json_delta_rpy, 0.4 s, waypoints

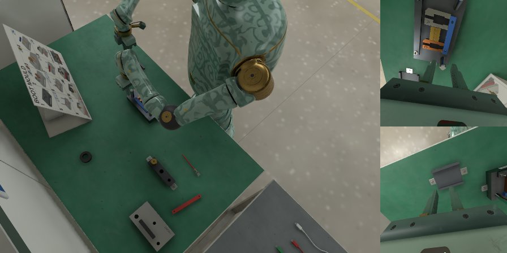R 369 -276 113, -1 -1 -100, -28 96 0, 28. L 407 -69 95, 0 0 -100, 93 38 0, 36. Base. Camera 495 605 1162, -23 -36 -90, -93 35 10

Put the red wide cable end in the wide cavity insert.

{"right": {"position": {"x": 0.1, "y": 0.4, "z": 0.1}}, "left": {"position": {"x": -31.4, "y": 86.7, "z": 30.0}, "rotation": {"roll": -0.2, "pitch": 0.5, "yaw": 0.1}}, "base": {"forward": -0.1, "left": 0.1, "turn_left": -0.1}}
